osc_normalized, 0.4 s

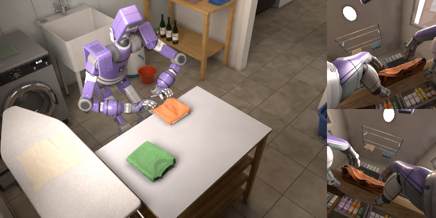R 433 -43 816, 94 31 -17, 17 0 98, 70, tips 15 4 125, 21 89 126, 4 90 125, -12 90 122. L 433 75 818, 94 -31 -16, -17 0 -99, 71, tips 15 -4 124, 21 -90 125, 4 -90 125, -13 -91 122. Base. Camera 1543 -946 2102, -56 49 -67, 68 73 -3

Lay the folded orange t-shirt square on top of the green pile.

[0.059, -0.005, 0.000, 0.000, 0.000, 0.000, -0.47, 0.000, 0.000, 0.000, 0.000, 0.000, 0.000, 0.000, 0.000, 0.000, 0.000, 0.000, 0.000, 0.059, 0.000, -0.002, 0.000, 0.000, 0.000, -0.49, 0.000, 0.000, 0.000, 0.000, 0.000, 0.000, 0.000, 0.000, 0.000, 0.000, 0.000, 0.000, 0.000, 0.000, 0.000]
